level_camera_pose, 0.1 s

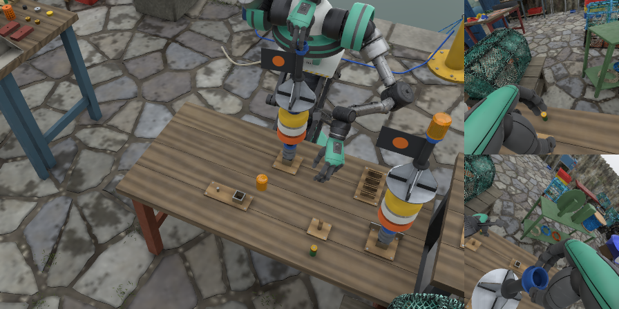R 223 878 1262, 0 100 0, -53 0 -85, 30, tips 15 24 124, 24 69 125, 6 69 125, -11 43 56, -22 42 51. L 277 1212 966, -42 90 -4, -8 1 100, 44, tips 15 -18 125, 24 -76 126, 6 -77 126, -10 -40 66, -21 -39 59. Base. Camera 1523, -1 76 65, 100 2 0
R556720565500600500447500415030t500500500i500500500m500500500r500500500l500500500 L569803491458590496492501600044t500500500i500500500m500500500r500500500l500500500 B500500500

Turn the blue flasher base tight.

R556720565501600500416501445015t502516496i499493498m500494498 Li501500500r500499500
